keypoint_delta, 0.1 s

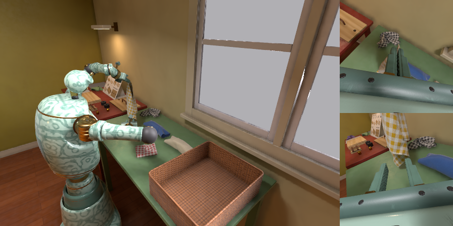R -302 645 1222, -14 11 98, 99 -1 14, 36. L -330 382 1397, 41 57 71, 87 0 -50, 2. Base. Camera 819, 0 43 90, 100 0 0

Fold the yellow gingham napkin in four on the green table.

R489497511515495506516496499 L515497499481501511487501504 B500500500
